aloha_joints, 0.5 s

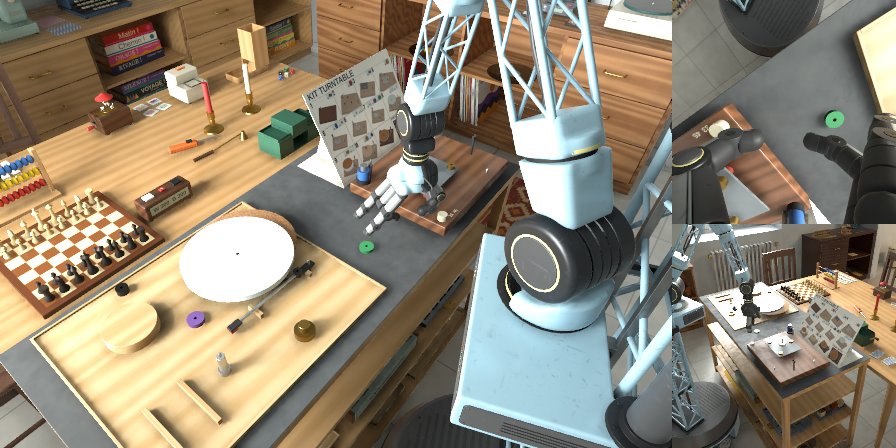R joints 44 26 -5 138 6 16 -88, 349 -320 919, 0 -1 -100, 82 57 -1, 47, tips 0 -37 158, 30 118 163, 0 34 160, -30 124 158. Torso joints 558. Base. Camera 223 590 1709, 25 -70 -67, -95 -32 -1
[0.760, 0.458, -0.079, 2.405, 0.099, 0.272, -1.529, 0.31, 0.000, -0.037, 0.158, 0.030, 0.118, 0.163, 0.000, 0.034, 0.160, -0.030, 0.124, 0.158, 0.558, 0.000, 0.000, 0.000]

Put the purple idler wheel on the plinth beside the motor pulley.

[0.552, 0.495, 0.073, 2.361, -0.129, 0.281, -0.723, 0.31, 0.000, -0.037, 0.158, 0.030, 0.125, 0.157, 0.000, 0.034, 0.160, -0.030, 0.126, 0.156, 0.559, 0.000, 0.000, 0.000]
